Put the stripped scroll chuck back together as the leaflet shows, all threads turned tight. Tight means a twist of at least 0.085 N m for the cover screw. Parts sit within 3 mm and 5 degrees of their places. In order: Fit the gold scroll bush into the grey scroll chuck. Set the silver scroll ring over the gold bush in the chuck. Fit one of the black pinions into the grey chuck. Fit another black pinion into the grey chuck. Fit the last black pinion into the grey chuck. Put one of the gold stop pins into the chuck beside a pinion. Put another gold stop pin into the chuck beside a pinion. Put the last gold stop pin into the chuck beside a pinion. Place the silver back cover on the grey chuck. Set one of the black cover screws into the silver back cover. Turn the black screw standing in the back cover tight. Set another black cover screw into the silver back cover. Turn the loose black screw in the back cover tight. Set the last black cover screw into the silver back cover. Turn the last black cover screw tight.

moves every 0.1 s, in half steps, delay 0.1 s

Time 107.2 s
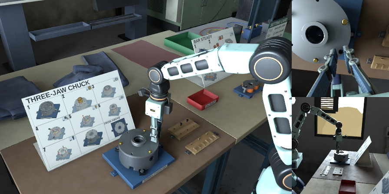C533 R518668440500600500537500593018e582563392

R500500500500394500500
R500500500500384500500
R500500500500384500500
R500500500500382502500
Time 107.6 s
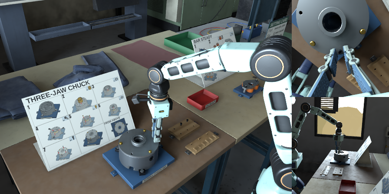C533 R518669440500600500458500591018e584563395

R500500500500382502500
R500500500500384500500
R500500500500384500500
R500500500500382500500
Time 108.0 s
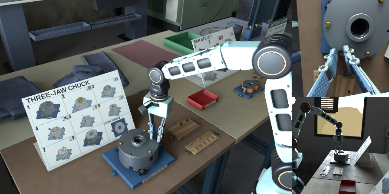C533 R518669440500600500403500526018e585562397

R500500500500382500500
R500500500500384500500
R500500500500384500500
R502500500500384500500
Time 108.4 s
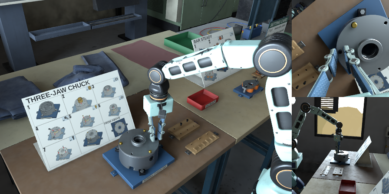C533 R518669440500600500412500452018e586562399

R500500500500382500500
R500500500500382502500
R500500500500382500500
R500500500500384500500
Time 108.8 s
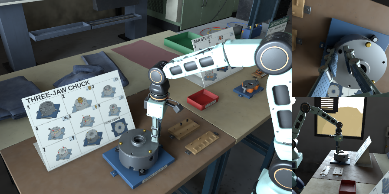C533 R518669440500600500481500402018e588562402

R498500500500384500500
R500500502500384500500
R500500500500384500500
R500500500500384502500
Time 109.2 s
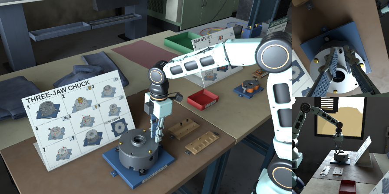C533 R518668441500600500563500422018e589562404

R502500500500382502500
R502500500500384500500
R500500500500408500482
R498500500500456500500
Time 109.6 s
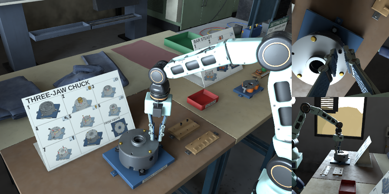C533 R518669441500600500600500502017e591563407

hold
hold
hold
hold
R500500500500526500500
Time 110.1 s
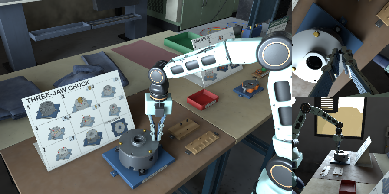C533 R518669441500600500600500507008e591563408

R500500500500572500500
R500500500500606500500
R500500500500616500500
R500500500500616498500
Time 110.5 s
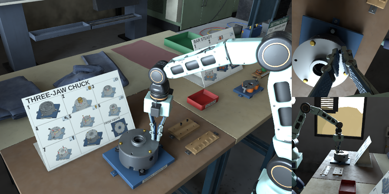C533 R518669441500600500588500452008e590562405

R498500500500616498500
R498500500500616500500
R500500500500618500500
R498500500500618500500
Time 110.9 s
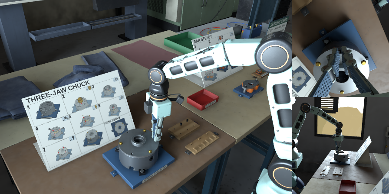C533 R518669440500600500520500402008e588562403

R498500500500616500500
R498500500500616500500
R498500500500618500500
R500500500500616500500
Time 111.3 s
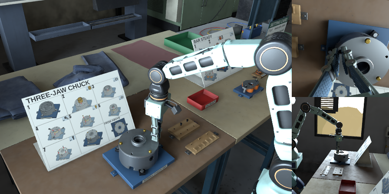C533 R518669440500600500438500422008e587562400

R500500500500616500500
R500500500500616500500
R500500500500618500500
R500500500500618500500
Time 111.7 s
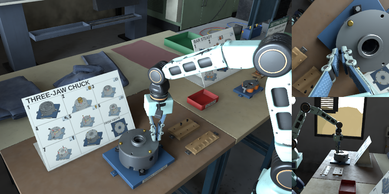C533 R518669440500600500401500486008e586562399

R500500500500618500500
R500500500500618500500
R500500500498618498500
R500500500498616498500
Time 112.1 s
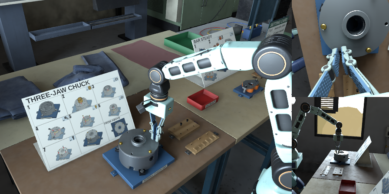C533 R518669440500600500434500575008e584562396

R500500500500616500500
R500500500502616500500
R500500500500614498500e487502481
R500500500500590498500
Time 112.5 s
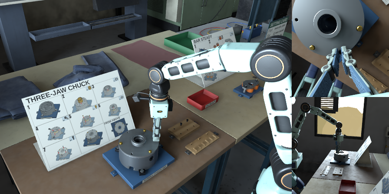C533 R518669440500600500504500600008e583563393

R500500500500546500500
hold
hold
R500500500500498500510
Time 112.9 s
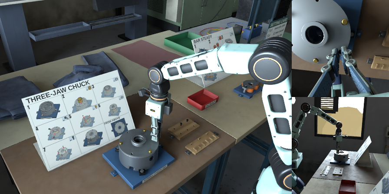C533 R518669440500600500544500590008e581563391

hold
hold
hold
R500500500500492500500
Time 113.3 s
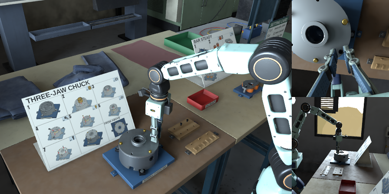C533 R518669440500600500544500590018e581563392

R500500500500452500500
R500500500500408500500
R500500500500388500500
R500500500500386500500
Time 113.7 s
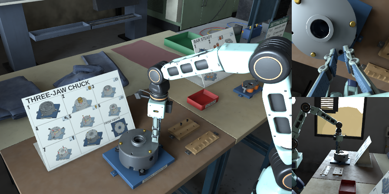C533 R518669440500600500499500600018e582563393

R500500500500384502500
R500500500500382502500
R500500500500384500500
R500500500500384500500
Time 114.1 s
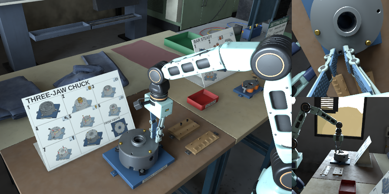C533 R518669440500600500430500572018e584562396

R500500500500384502500
R502500500500382502500
R500500500500384500500
R500500500500384500500
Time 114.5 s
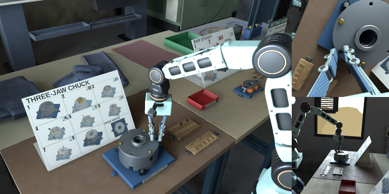C533 R518669440500600500402500482018e586562399

R500500500500384500500
R500500500500382502500
R500500500500384500500
R500500500500384500500
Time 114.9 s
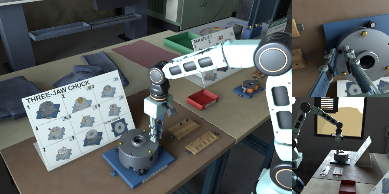C533 R518669441500600500450500413018e587562401

R500500500500384500500
R500500500500384502500
R500500500500382502500
R500500500500382500500
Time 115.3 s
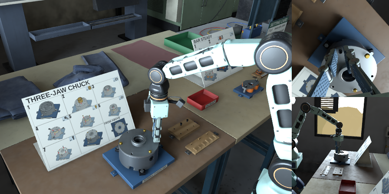C533 R518669440500600500523500403018e588562403

R500500500500382500500
R500500500500382502500
R500500500500382502500
R500500500500392500482
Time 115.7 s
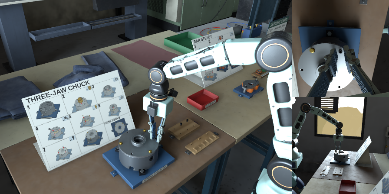C533 R518669441500600500594500466018e590562406

R500500500500432500500
R500500500500476500500
R500500500
hold
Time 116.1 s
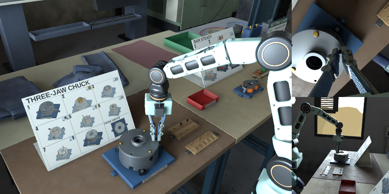C533 R518669441500600500600500507008e590563408

hold
R500500500500510500500
R500500500500550500500
R500500500500592500500
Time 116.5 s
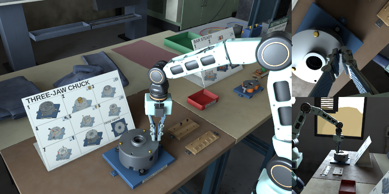C533 R518669441500600500600500505008e590563407

R500500500500610500500
R500500500500614500500
R500500500500618498500
R500500500500618498500
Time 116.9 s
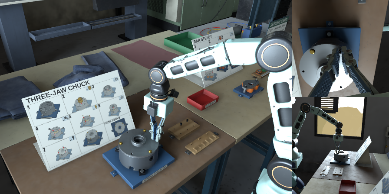C533 R518669440500600500568500427008e589562404

R500500500500618498500
R500500500500618500500
R500500500500616500500
R500500500500616500500
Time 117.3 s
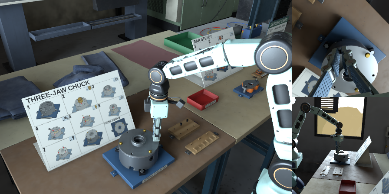C533 R518669440500600500488500401008e588562402

R500500500500618498500
R500500500500616498500
R500500500500616500500
R500500500500614500500
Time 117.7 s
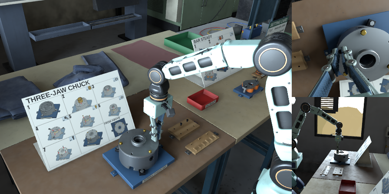C533 R518669440500600500422500438008e586562400

R500500500500618500500
R500500500500618500500
R500500500500618500500
R500500500500616500500
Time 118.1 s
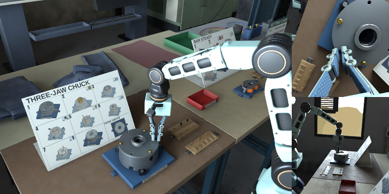C533 R518669440500600500405500530008e585562397

R500500500500616500500
R500500500500616500500
R500500500500618498500
R500500500500618498500
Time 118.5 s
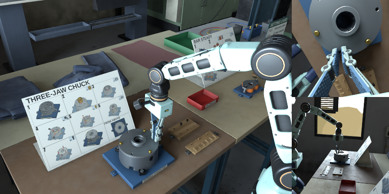C533 R518669440500600500451500587008e584562395

R500500500500618500500
R500500500500608500500
R500500500500566500500
R500500500500524500500
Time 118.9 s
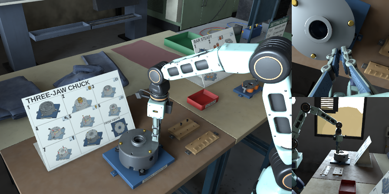C533 R518669440500600500540500592008e582563392

hold
hold
hold
R500498500500500500510
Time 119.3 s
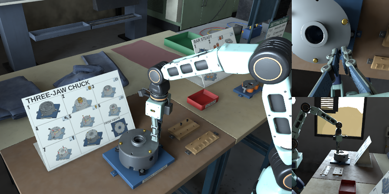C533 R518669440500600500544500590008e582563392

hold
hold
hold
R500500500500492500500
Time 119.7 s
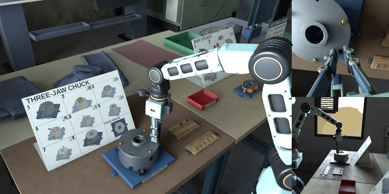C533 R518669440500600500544500590018e582563392

R500500500500452500500
R500500500500408500500
R500500500500388500500
R500500500500384500500
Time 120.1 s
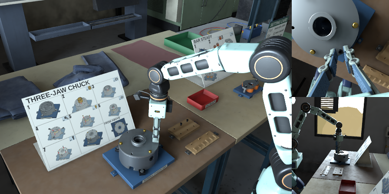C533 R518669440500600500489500599018e583563394

R500500500500384502500
R500500500500384502500
R500500500500384500500
R500500500500382500500
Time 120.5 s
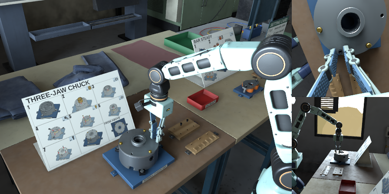C533 R518669440500600500417500556018e584562396

R500500500500382500500
R500500500500382502500
R500500500500384500500
R500502500500384500500
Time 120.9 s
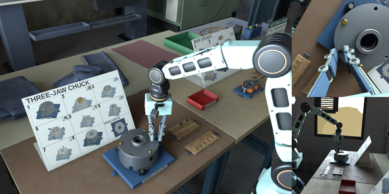C533 R518669440500600500402500482018e586562398

R500502500500384500500
R500500500500384500500
R500498500500384500500
R500500500500382500500
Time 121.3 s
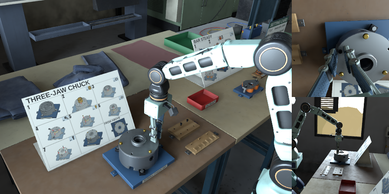C533 R518669440500600500460500408018e587562401

R500502500500384500500
R500500500500384502500
R500500500500384502500
R502500500500384500500
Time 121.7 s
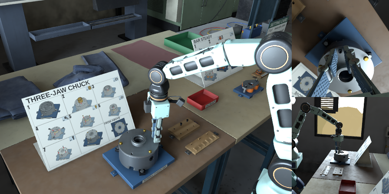C533 R518669440500600500545500411018e589562404

R500500500500384500500
R498500502500384500500
R500500502500384500500
R500500500500390500482
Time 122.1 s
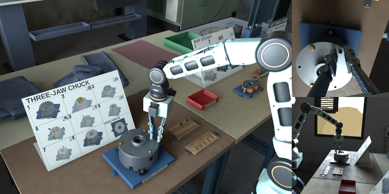C533 R518669441500600500594500466018e590563406

R500500500500432502500
R500500500500476502500
hold
hold
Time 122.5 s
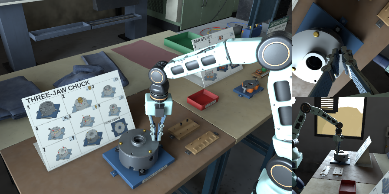C533 R518669441500600500600500507008e591563408

hold
R500500500500508500500
R500500498500546500500
R500500498500586498500
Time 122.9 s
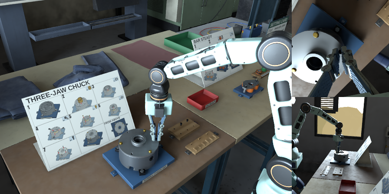C533 R518669441500600500600500493008e591563407

R500500498500606498500
R500500500500608500500
R500500500500610500500
R498500500500610500500
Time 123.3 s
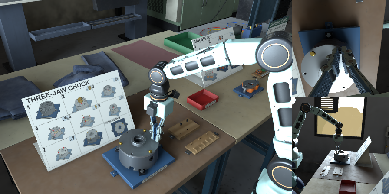C533 R518669441500600500564500423008e589562404

R498500500498608500500
R498500500498608500500
R498500500500610500500
R498500500500610498500
